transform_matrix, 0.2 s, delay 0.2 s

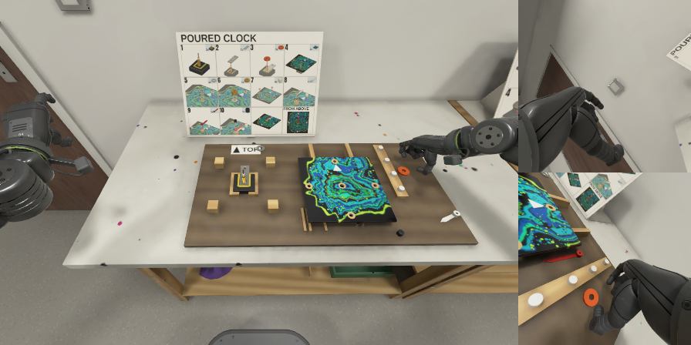R 539 -413 42, 0 0 -100, 94 35 0, 25, tips 13 13 91, 13 65 92, 5 37 62, -8 33 56, -18 33 50. L 505 406 215, 77 28 -57, -54 -20 -82, 46, tips 12 1 101, 12 -79 103, 5 -37 62, -8 -34 55, -18 -33 51. Base. Head 0 50. Camera 129 0 497, 64 0 -77, 0 -100 0
right matrix: -0.353 0.935 -0.002 0.539 0.935 0.353 -0.003 -0.413 -0.003 -0.003 -1.000 0.042; gripper: 0.025; thumb: 0.013 0.013 0.091; index: 0.013 0.065 0.092; middle: 0.005 0.037 0.062; ring: -0.008 0.033 0.056; little: -0.018 0.033 0.050
left matrix: 0.342 -0.538 0.770 0.505 -0.940 -0.201 0.277 0.406 0.006 -0.818 -0.575 0.215; gripper: 0.046; thumb: 0.012 0.001 0.101; index: 0.012 -0.079 0.103; middle: 0.005 -0.037 0.062; ring: -0.008 -0.034 0.055; little: -0.018 -0.033 0.051
base: 0.000 0.000 0.000
head: -0.001 0.873

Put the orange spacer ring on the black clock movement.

right matrix: -0.354 0.935 -0.002 0.540 0.935 0.354 -0.004 -0.411 -0.003 -0.003 -1.000 0.042; index: 0.013 0.066 0.092; ring: -0.008 0.033 0.055
left matrix: 0.342 -0.538 0.770 0.505 -0.940 -0.200 0.277 0.406 0.005 -0.819 -0.574 0.215; thumb: 0.012 0.000 0.101; middle: 0.005 -0.036 0.063; ring: -0.008 -0.034 0.056; little: -0.018 -0.033 0.050
head: 0.000 0.872
